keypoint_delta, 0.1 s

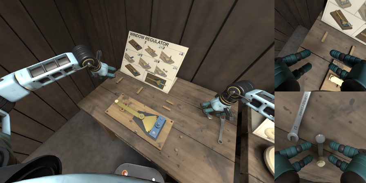R 417 546 290, 0 100 6, -100 0 5, 36, tips 19 -26 111, 19 26 110, -19 26 110, -19 -26 111. L -179 424 469, 12 87 48, 99 -8 -11, 40, tips 19 28 112, 19 -28 112, -19 -28 112, -19 28 112. Base. Camera 1369, 0 77 63, 100 0 0

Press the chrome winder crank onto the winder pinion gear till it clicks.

R500497502495500496504500496t500500500i500500500m500501500r500500500 L500500500496501501505500500t500501500i500500500m500499500r500500500 B500500500
